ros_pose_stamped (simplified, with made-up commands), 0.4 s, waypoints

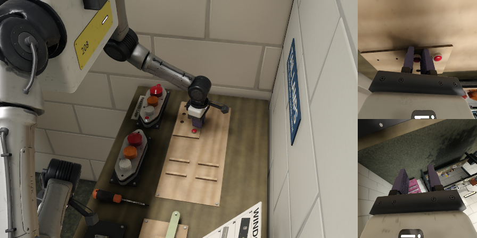R -3 -283 186, -29 -31 -90, 7 -95 31, 44. L 288 330 21, 0 0 -100, -26 -97 0, 18. Camera 423 -656 1010, -15 70 -70, 98 20 -1
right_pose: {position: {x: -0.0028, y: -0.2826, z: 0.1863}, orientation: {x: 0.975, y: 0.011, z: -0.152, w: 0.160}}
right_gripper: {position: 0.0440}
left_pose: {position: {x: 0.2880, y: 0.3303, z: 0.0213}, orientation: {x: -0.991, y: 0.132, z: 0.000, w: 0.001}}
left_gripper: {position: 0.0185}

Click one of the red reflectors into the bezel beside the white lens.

left_pose: {position: {x: 0.2685, y: 0.2997, z: 0.0489}, orientation: {x: -0.986, y: 0.166, z: -0.001, w: 0.001}}
left_gripper: {position: 0.0001}
